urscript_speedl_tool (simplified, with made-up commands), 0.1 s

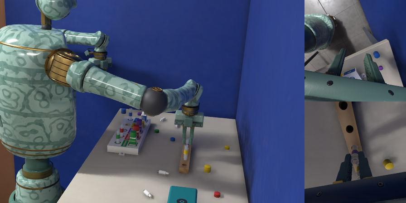R 175 651 1498, 0 100 0, 99 0 -15, 15. L -236 556 1979, 0 100 1, 74 0 67, 40. Base. Camera 731, 2 31 95, 100 -5 0

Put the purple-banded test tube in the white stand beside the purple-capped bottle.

right: speedl(in_tool([0.030, -0.040, -0.188, 0.00, 0.00, 0.00]), a=5)
right: rq_move(255)
left: speedl(in_tool([0.000, 0.000, 0.000, 0.00, 0.00, 0.00]), a=5)
left: rq_move(162)
set_base([0.000, 0.000, 0.00])
